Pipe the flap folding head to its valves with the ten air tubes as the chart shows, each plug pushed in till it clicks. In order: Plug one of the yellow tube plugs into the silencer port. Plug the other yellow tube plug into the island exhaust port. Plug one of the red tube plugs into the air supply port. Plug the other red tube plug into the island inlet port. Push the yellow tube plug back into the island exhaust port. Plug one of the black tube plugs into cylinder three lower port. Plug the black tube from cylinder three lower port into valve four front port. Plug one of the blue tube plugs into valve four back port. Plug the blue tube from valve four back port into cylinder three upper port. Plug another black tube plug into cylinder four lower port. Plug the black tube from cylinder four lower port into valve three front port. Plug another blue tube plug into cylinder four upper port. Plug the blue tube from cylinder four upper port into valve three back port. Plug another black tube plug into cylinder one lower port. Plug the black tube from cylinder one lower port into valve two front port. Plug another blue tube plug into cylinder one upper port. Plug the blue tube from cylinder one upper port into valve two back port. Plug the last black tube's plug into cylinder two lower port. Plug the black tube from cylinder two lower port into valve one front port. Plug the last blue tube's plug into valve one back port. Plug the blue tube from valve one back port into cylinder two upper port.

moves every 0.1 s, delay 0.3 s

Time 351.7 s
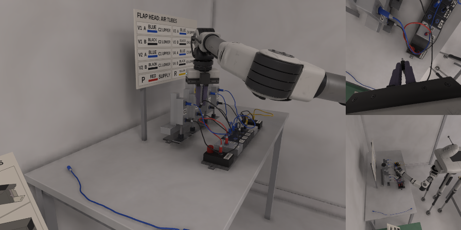C516 R530552469499600506600500505010e553513380

R519500511494518501500e503483516
R520500511494518501500e501490518
R515500508495513501500
R507500504497506501500
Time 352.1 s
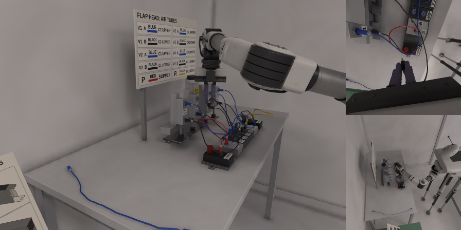C516 R538553473499600496598500479010e553507388

R501500501
hold
hold
R508500505498508501500
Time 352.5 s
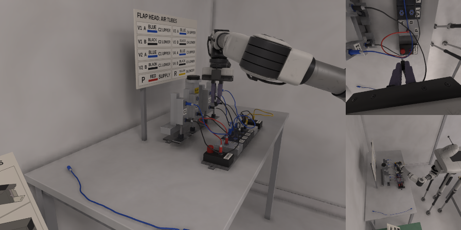C516 R543553476496599490593500464010e553506392

R516499510495515502500
R519499512494518504500
R518500512494518504500
R518500511495518504500
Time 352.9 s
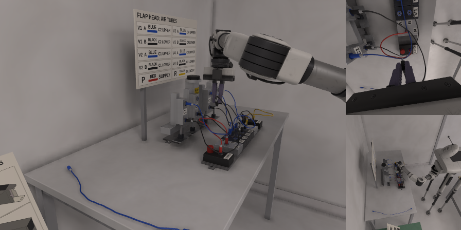C516 R547552478493599487589500454010e553505395

R518499512495518504500
R518499512495518504500
R518500513495518505500
R517500513496517506500
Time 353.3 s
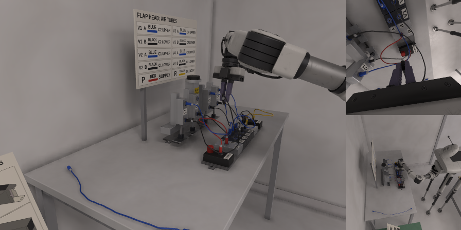C516 R554552483483597483573500432010e555502403

R518499513497517506500
R517499513497518505500
R517500513497518506500
R515502512497518506500
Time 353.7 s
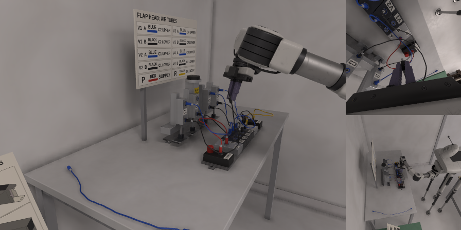C516 R562552489470594483553501415010e557500411

R514504511498518506500
R512506510498518506500
R510508510499517507500
R508511509500517507500
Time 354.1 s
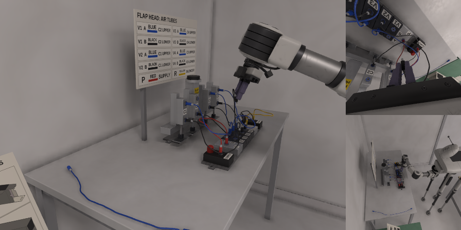C516 R569553494458590488527500404010e559498417

R506514507500518507500
R504516505500518506500
R503518505500518506500
R501520504501518507500
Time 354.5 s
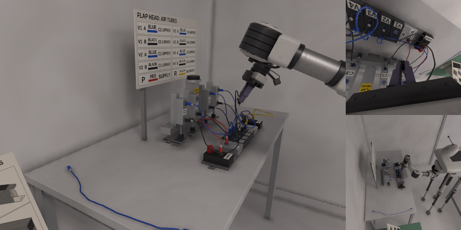C516 R572558498447585500501501400010e560498419

R500522503502518507500e494509492
R500522503502518506500e493511490
R500522503502518506500
R500521503503517506500
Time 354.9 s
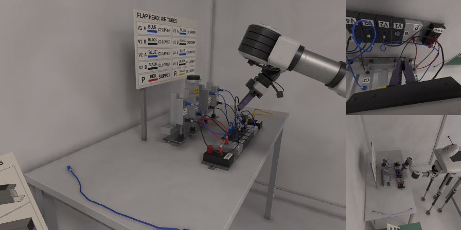C516 R573566500441579516474500403010e558500417

R500520503503516505500
R500524501502510503500
R500528500501504501500
R501526500
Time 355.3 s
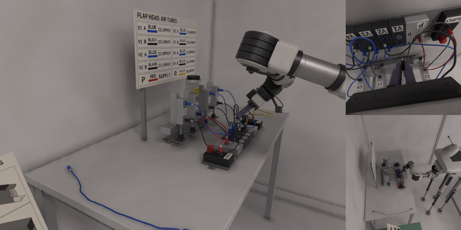C516 R573574501440573532453501412010e556503414

R500519500
R500510500
hold
hold
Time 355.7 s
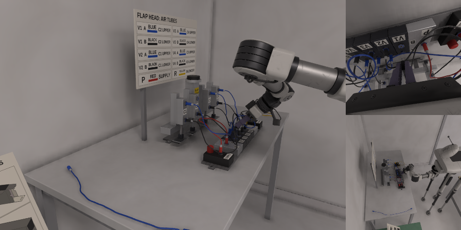C516 R573586501441572537447501415010e554509414

hold
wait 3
R500505499500500501500
R499510499
R499513499500500501500
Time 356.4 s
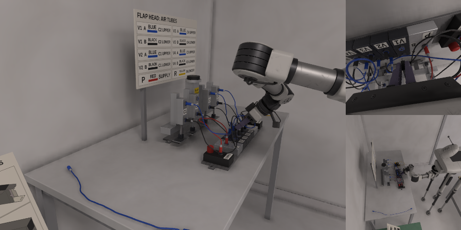C516 R573587501441572537448501415010e554510414

R499513499500500501500
R500512500
R500510500
R500508500
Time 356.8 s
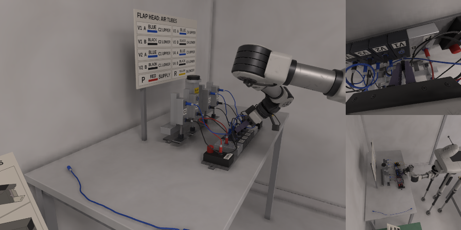C516 R572590501440571537448500415010e554512415

R500506500
hold
R500503500
hold
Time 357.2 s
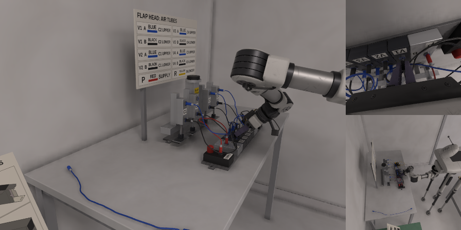C516 R572595501440571537448500415010e554515417

hold
R500505500
R500508500
R500509500
R500510500
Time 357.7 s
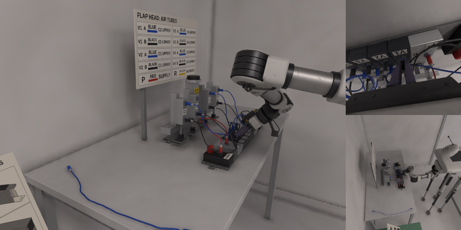C516 R572595501440570537448500415010e554515417

R500510500
hold
R500509500
R500508500
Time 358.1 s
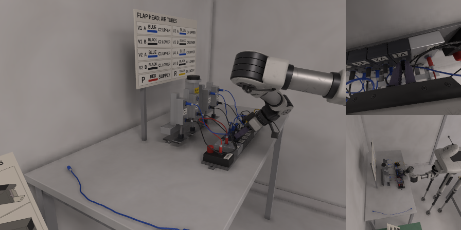C516 R572597501439570537448500415010e554516418

R500505500
R500501500
R500499500
R500498500
hold
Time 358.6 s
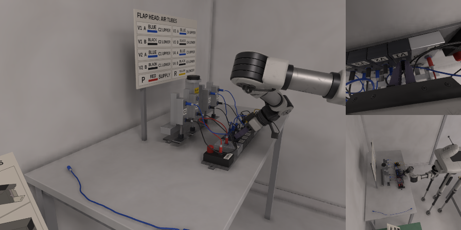C516 R572597501439570537448500415010e554516418

hold
R501499500500500500518
R501500500
hold
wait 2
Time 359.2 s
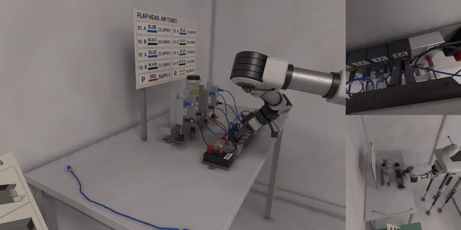C516 R572597501440571537448500415010e554516417

hold
hold
R505498496
R511495492
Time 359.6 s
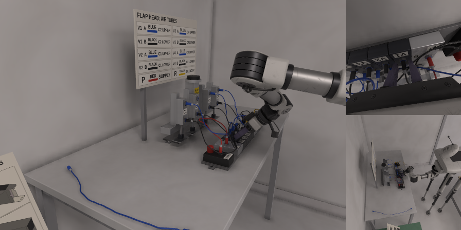C516 R573596501440571537447500415028e554516417

R516490489499500498500
R517485487498500496500e500494494
R512477488495499492500e498488483
R505471489492500488500
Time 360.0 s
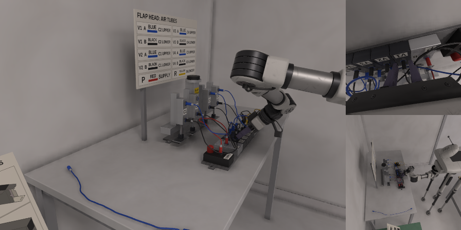C516 R577594498441572537447500415028e554514417

R499469491492500487500
R495469493492500486500
R491471495492500486500
R488474496492500486500
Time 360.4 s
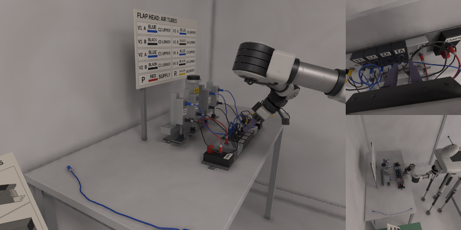C516 R580584493451582530448500415028e554510411

R488480497493500488500
R491485499495500492500
R495492500497500496500
hold
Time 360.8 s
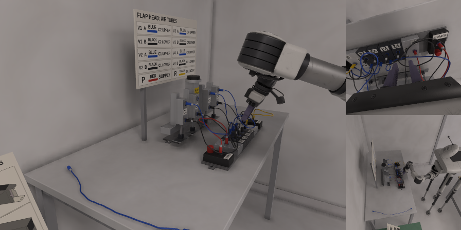C516 R576572491470594519448500415028e554504399

hold
hold
hold
R500493491498499497500
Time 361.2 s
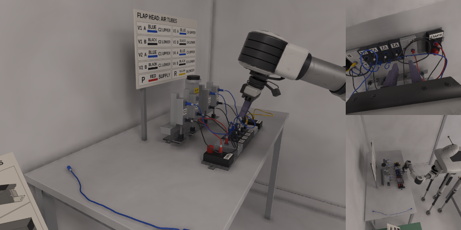C516 R574570491474595516448500415028e554504398

R500485481496499493500
R499481471494498490500
R499482463493498488500
R499487460492498486500
R499493459492497486500
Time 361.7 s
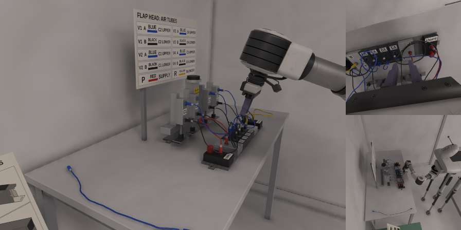C516 R574565485480597512449500414028e554503395

R499499458492497486500
R499505458492498486500
R499512459492498486500
R500518461493497486500
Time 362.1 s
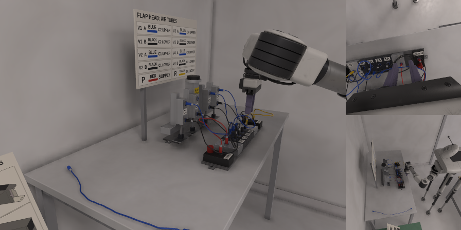C516 R574561466502600499452500412028e555506377

R500519469494498488500
R500516478495499491500
R500510489
hold
